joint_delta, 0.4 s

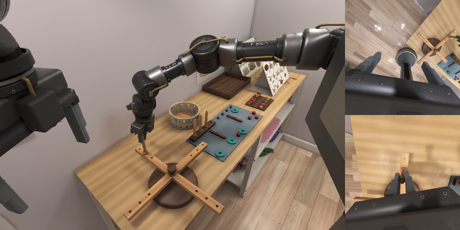R joints 86 10 -115 49 -60 4 -35, 700 -202 983, 21 -4 -98, -20 -98 0, 13. L joints 134 14 -131 74 -78 48 139, 588 236 1352, 0 0 -100, 0 -100 0, 110. Torso joints 894. Camera 367 357 1552, 25 -78 -58, -96 -28 -5

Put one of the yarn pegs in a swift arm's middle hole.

R502500501501498501500514
